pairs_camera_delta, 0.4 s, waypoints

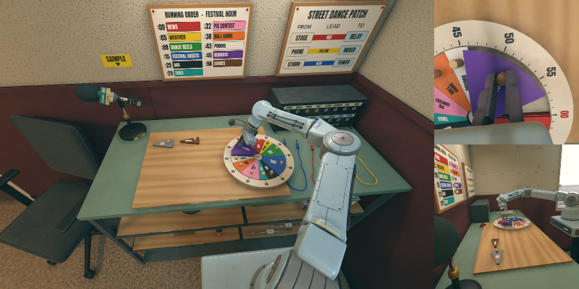R 113 -10 902, -42 69 59, -14 -69 71, 12. Camera 702, 0 -71 -71

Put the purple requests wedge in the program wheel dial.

position x=-4 y=+1 z=+3 rotation rx=+0.5 ry=-0.3 rz=-0.4 grip=-12
